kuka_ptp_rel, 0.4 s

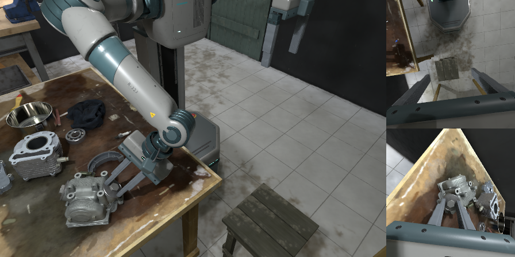R joints -65 135 28 84 95 -87 -88, 536 -611 74, -38 -54 -75, -77 -26 58, 33. L joints 110 3 -89 73 -71 98 -109, 616 -73 310, 0 0 -100, 0 100 0, 128. Torso joints 599. Camera 968 -717 633, -56 49 -67, 65 76 1

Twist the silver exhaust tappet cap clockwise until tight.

R: PTP_REL {A1 0.19, A2 0.05, A3 -0.20, A4 0.39, A5 -0.32, A6 0.01, A7 0.31}
R: GRIP(15.1)
